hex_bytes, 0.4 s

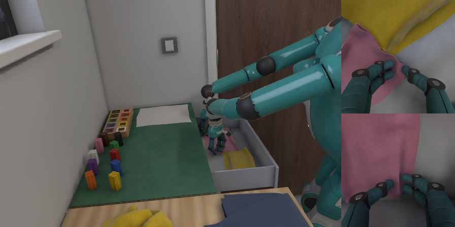R 142 717 1304, 0 100 1, -100 0 -5, 15, tips 0 -17 145, 12 15 146, -12 15 146. L 153 716 1119, 3 100 4, -69 5 -73, 13, tips 0 15 146, 12 -15 146, -12 -15 147. Base. Camera 1415, -4 41 91, 100 10 0

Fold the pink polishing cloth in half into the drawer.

8068097F9800800800FA280083E8078007BB8068007BA8068087BE7FB800800800FFF8007B27FE80084F804800856802800800800
